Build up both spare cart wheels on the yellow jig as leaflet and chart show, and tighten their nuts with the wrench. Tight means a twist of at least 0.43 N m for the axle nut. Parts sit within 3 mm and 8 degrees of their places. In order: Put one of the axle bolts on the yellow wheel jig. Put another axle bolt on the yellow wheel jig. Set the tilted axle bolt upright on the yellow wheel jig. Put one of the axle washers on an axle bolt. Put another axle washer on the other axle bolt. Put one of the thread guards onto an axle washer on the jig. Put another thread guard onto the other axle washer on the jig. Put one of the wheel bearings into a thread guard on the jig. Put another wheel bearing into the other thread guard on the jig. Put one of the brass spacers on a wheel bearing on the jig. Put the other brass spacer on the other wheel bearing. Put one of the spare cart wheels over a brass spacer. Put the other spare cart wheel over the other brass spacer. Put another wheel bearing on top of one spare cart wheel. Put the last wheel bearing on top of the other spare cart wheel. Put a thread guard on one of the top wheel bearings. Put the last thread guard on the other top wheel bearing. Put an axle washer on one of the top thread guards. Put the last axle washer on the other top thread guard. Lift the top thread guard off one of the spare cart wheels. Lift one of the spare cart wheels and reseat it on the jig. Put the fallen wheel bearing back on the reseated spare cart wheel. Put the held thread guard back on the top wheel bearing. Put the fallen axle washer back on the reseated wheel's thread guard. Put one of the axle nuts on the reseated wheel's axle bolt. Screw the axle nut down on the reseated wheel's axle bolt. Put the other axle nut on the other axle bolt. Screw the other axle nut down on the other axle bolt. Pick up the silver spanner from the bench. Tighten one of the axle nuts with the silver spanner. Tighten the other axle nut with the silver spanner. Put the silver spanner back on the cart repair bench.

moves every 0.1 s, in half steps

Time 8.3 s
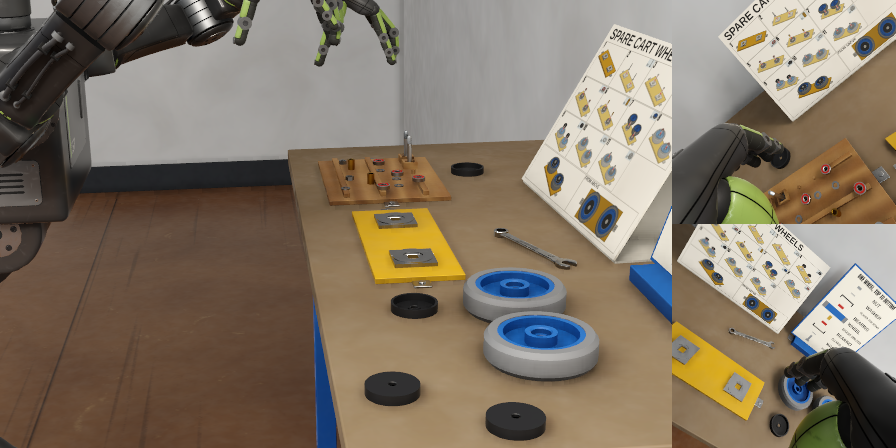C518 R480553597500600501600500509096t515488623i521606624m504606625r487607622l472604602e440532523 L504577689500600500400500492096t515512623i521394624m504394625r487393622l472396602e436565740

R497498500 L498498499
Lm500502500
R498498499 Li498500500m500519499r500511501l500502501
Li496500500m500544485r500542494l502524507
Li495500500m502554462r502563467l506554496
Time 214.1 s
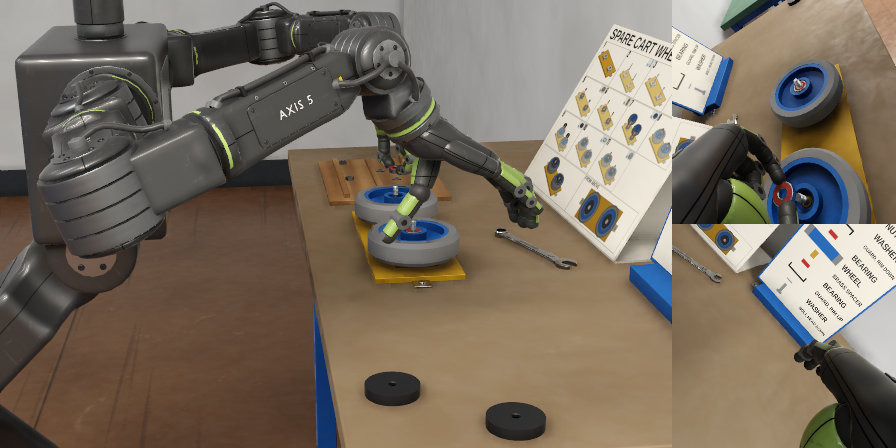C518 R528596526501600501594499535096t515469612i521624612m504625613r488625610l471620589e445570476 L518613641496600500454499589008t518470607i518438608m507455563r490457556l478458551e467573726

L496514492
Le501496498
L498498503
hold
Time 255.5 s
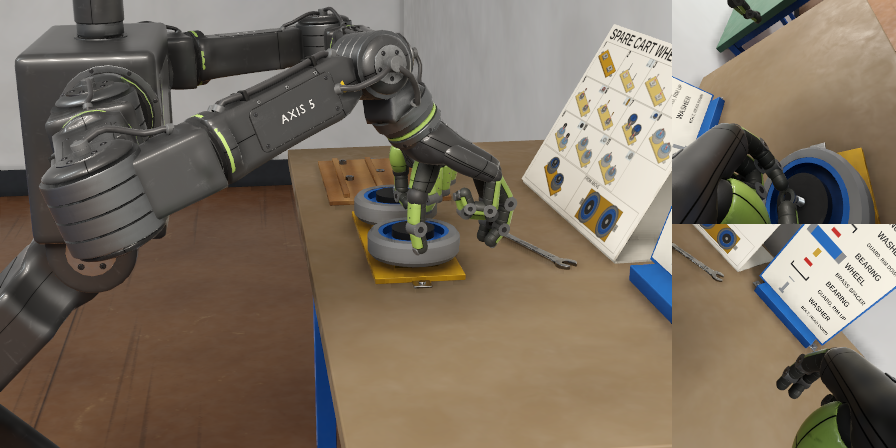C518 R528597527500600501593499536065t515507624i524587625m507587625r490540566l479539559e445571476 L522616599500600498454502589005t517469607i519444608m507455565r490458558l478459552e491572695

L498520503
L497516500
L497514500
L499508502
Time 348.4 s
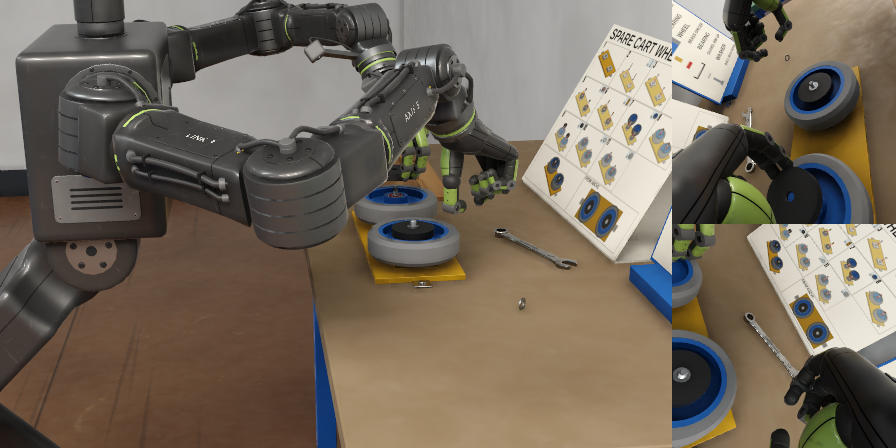C518 R540607579502600502569497572013t517527606i517567608m506543575r490540566l479539559e486577498 L517609641499600499443500582052t515486625i524420625m506420625r490457556l478458551e466569727

R530510400500496500500
R529526404
R525552421
R517574440498498499500
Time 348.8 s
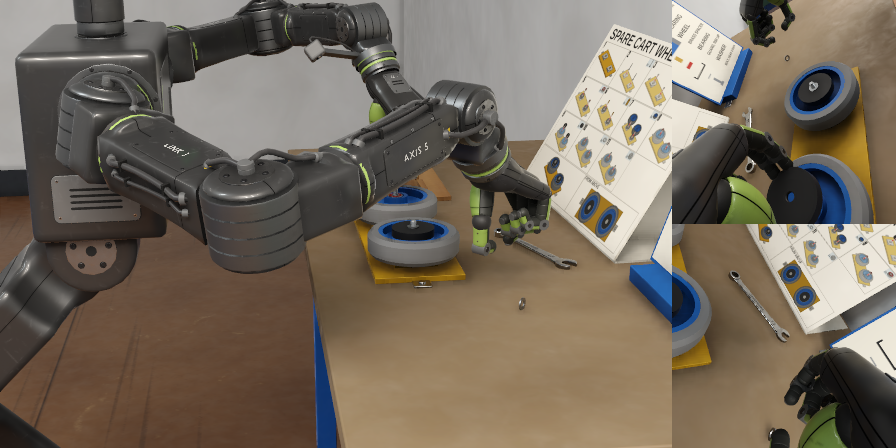C518 R546616560501600503568497573013t517527606i517567608m506543575r490540566l479539559e476580490 L517609641499600499443500582052t515486625i524420625m506420625r490457556l478458551e466569727

R508576466
R502562487
R498532499500500500500
hold
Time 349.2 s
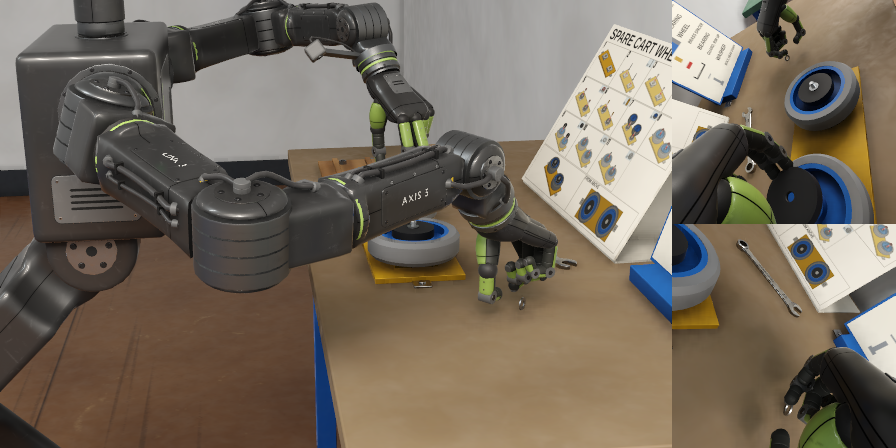C518 R547627557502600503568497574013t517527606i517567608m506543575r490540566l479539559e473584488 L517609641498600499443500582052t515486625i524420625m506420625r490457556l478458551e466569727

R499498502
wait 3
R498498503 L499500502
hold
R498496503 L498500503
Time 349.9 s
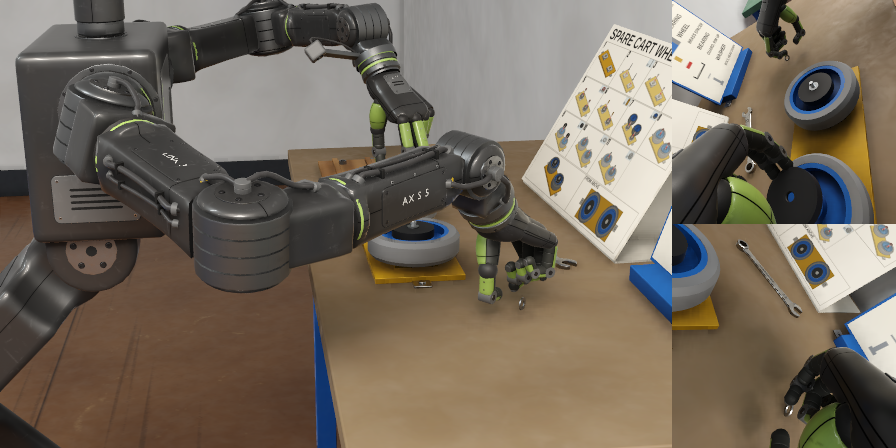C518 R547627557502600503568497573013t517527606i517567608m506543575r490540566l479539559e474584489 L517609641498600499443500582052t515486625i524420625m506420625r490457556l478458551e466569727

hold
hold
hold
L499514502
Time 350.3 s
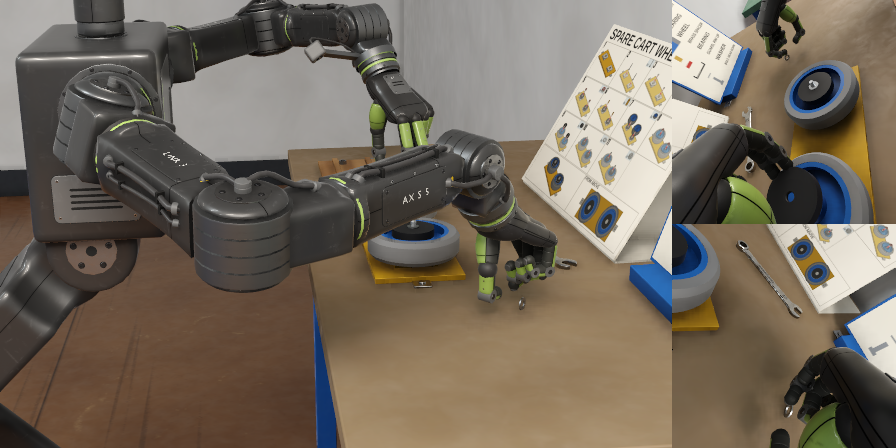C518 R547627558502600503568497573013t517527606i517567608m506543575r490540566l479539559e474584489 L517610641499600499443500582052t515486625i524420625m506420625r490457556l478458551e465569727

L499528502
L497528500
L497520500
R497498500 L497516500
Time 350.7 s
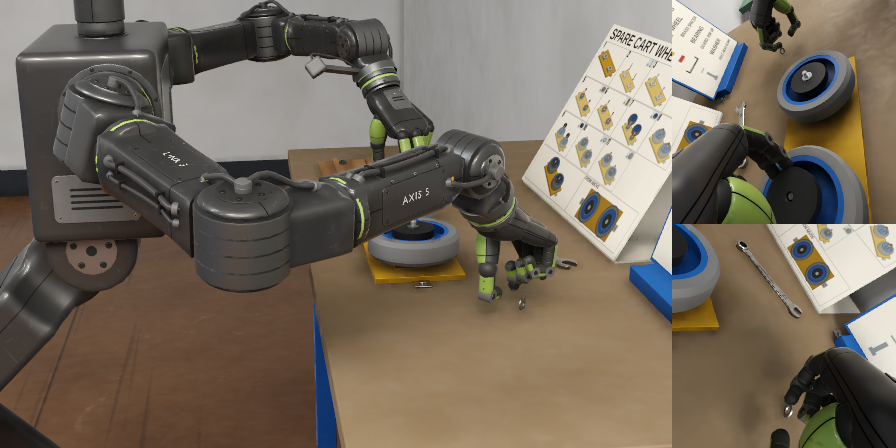C518 R547627558502600503568497573013t517527606i517567608m506543575r490540566l479539559e474584489 L517616641499600499443500582052t515486625i524420625m506420625r490457556l478458551e465571727

L497514500
hold
L499500502
hold
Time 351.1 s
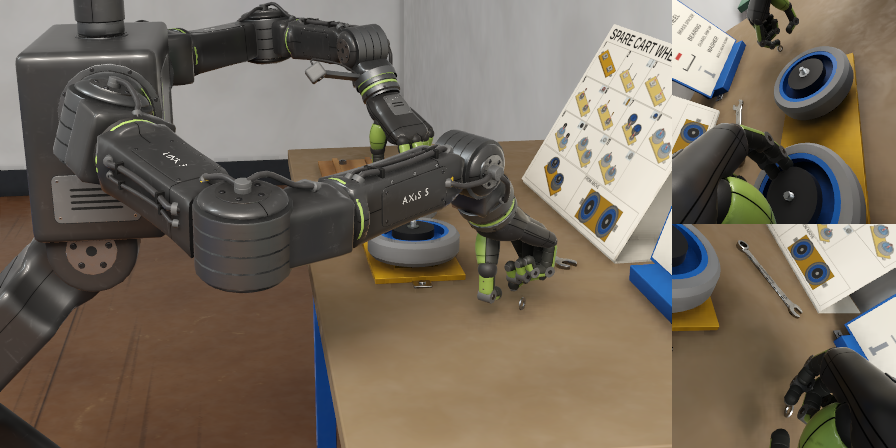C518 R547627558502600503568497573013t517527606i517567608m506543575r490540566l479539559e474584489 L517617641498600499443500582052t515486625i524420625m506420625r490457556l478458551e465572727

hold
Lt501491499i499505500m501504500
Lt500497500i500502500m500501500
Lt500501500i500499500m500499500
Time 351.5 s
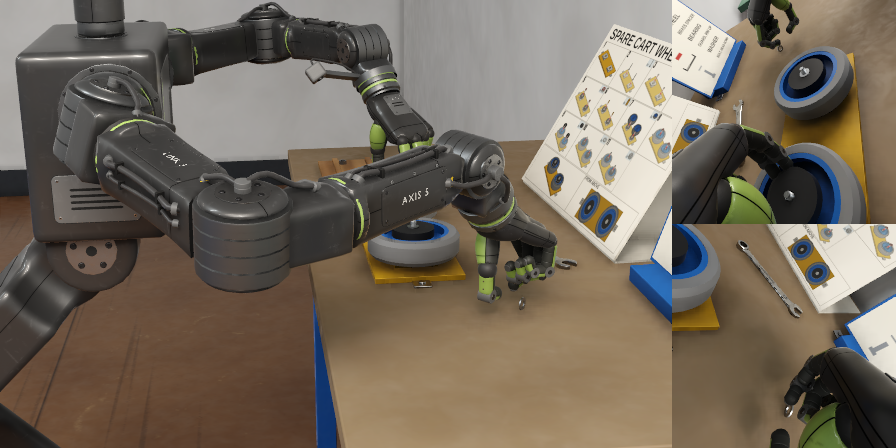C518 R547627558502600503568497573013t517527606i517567608m506543575r490540566l479539559e474584489 L517617641498600499443500582053t515487625i524419625m506420626r490457556l478458551e465572727

Lt500503500i500497500m500497500
Lt500505500i500495500m500495500
Lt500506500i500495500m500495500r500502503l501502503
Lt500504500i500497500r500501503l501503505
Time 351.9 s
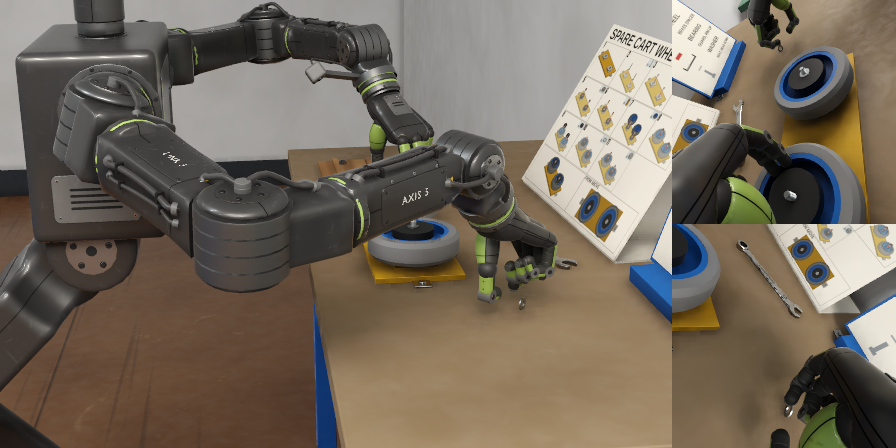C518 R547627558502600503568497573013t517527606i517567608m506543575r490540566l479539559e474584489 L517617641498600499443500582063t515492625i524414625m506414626r490458558l478459552e465572727

Lt500501500i500499500r500502506l500501503
R499500502 L497494500r500501504l500501505
R499508502 L499468502
R498518499 L499440504r500500502l501501504
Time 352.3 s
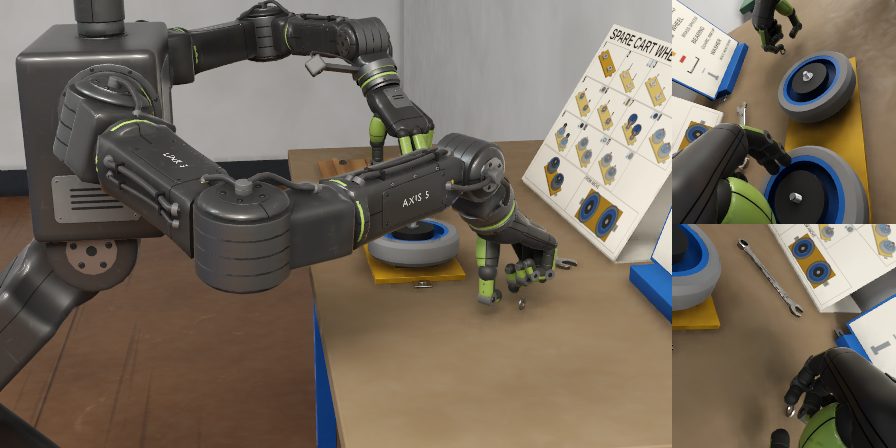C518 R547629558501600503568497573013t517527606i517567608m506543575r490540566l479539559e474584489 L517613642499600499443500582064t515493625i524413625m506414626r490459562l478461558e465571727

R501516496 L496422522r500500502
R505510494 L492420544r500500502
R505504496 L489442574r500500502e450484530
R505498496e506494502 L487470593e437496537
